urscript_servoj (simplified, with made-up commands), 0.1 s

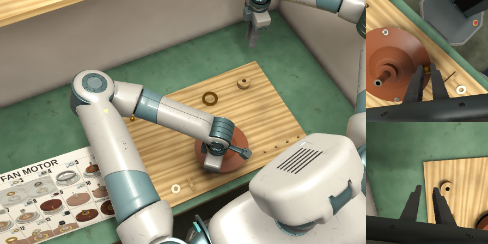R joints 98 44 -102 84 -84 84 -38, 680 -329 177, 0 0 -100, -98 22 0, 27. L joints 96 7 -111 135 79 -72 -1, 326 -5 85, 0 0 -100, -76 65 0, 16. Torso joints 760. Base. Camera 21 214 1128, 42 -16 -89, -41 -91 -3
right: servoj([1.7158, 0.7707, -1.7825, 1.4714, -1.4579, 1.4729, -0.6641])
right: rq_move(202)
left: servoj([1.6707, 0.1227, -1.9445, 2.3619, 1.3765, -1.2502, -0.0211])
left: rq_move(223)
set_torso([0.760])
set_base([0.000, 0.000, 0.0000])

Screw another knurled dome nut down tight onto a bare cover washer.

left: servoj([1.7170, 0.1033, -1.9876, 2.3624, 1.3800, -1.1888, -0.6797])
left: rq_move(255)
set_base([0.000, 0.000, 0.0001])
